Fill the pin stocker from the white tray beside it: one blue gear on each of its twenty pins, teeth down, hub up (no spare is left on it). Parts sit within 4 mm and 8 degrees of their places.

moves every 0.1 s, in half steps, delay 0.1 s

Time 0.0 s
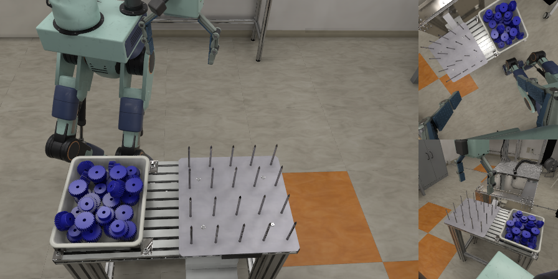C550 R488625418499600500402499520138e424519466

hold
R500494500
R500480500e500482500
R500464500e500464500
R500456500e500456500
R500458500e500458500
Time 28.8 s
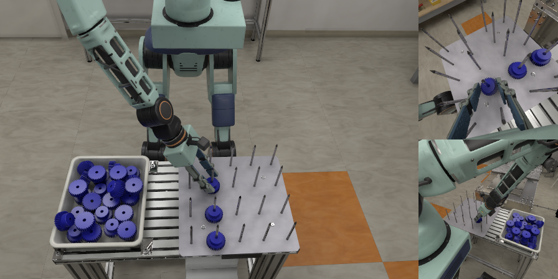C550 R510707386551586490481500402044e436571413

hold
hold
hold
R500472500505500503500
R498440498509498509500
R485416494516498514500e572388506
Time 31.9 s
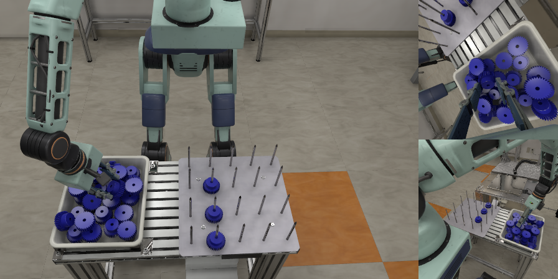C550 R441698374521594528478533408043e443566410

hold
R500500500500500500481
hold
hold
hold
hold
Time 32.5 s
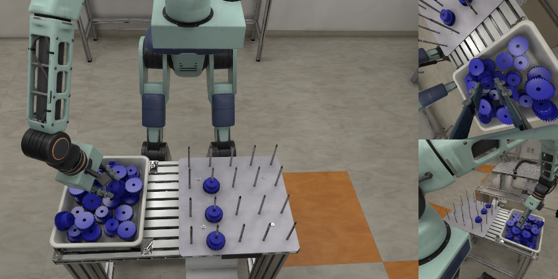C550 R441698374521594528478533408034e443566410

hold
hold
hold
R509472505501500504500
R524446511499498508500
R556440522496496517500
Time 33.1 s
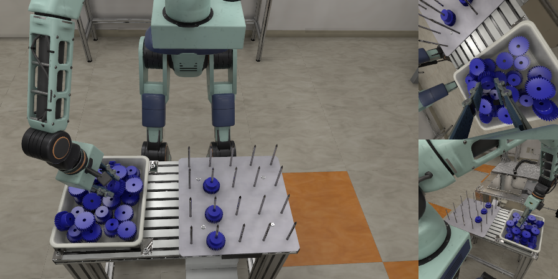C550 R443694374519594528477532408033e446559411

R586446538495494523500
R606450545494494529500
R614454550494494531500
R617462552495492533500
R617468554495492533500
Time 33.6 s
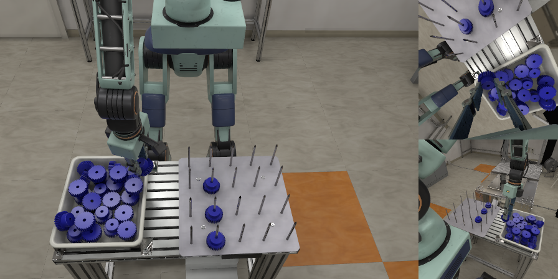C550 R468680386493597522476519405033e479534415

R617474552495494533500
R614480550495494533500
R619486551495494533500
R616494550493494533500
R591512541494494527500
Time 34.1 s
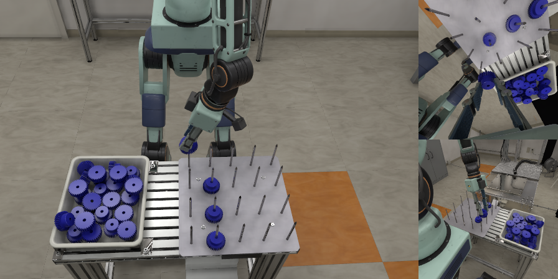C550 R500674400461591514478505403033e520530425

R561528527496496517500
R533528515
R511516504500500500500
hold
R500502500
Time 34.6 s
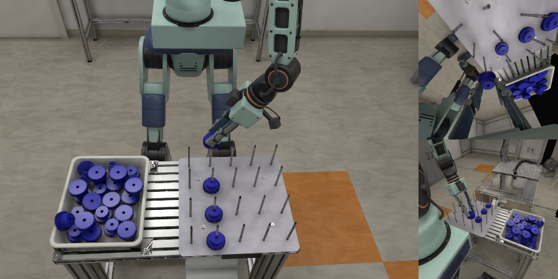C550 R511679405451586510481500402033e531536426

hold
hold
R500512500501500504500
R500526500
R500536500
